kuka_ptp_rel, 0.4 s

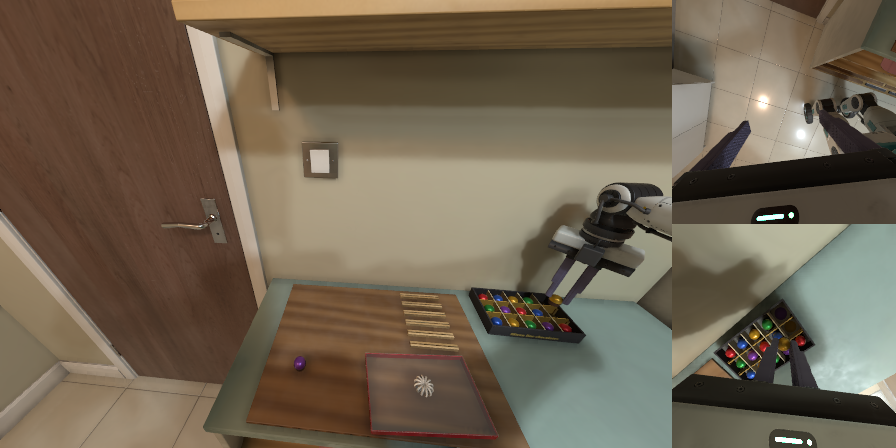R joints 70 92 -72 67 -88 89 -132, 324 -694 98, 0 1 -100, -96 -30 -1, 21. L joints 124 98 -100 131 -77 110 -143, 271 400 196, 0 0 -100, 0 -100 0, 128. Torso joints 335. Base. Head -21 30. Camera 154 -32 530, 81 -31 -50, -36 -93 0

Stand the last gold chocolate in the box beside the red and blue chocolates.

R: PTP_REL {A1 -2.79, A2 -1.03, A3 -2.05, A4 -4.93, A5 2.20, A6 -4.29, A7 -4.14}
R: GRIP(19.2)
L: PTP_REL {A1 0.01, A2 0.06, A3 0.02, A4 0.04, A5 0.00, A6 0.02, A7 -0.02}
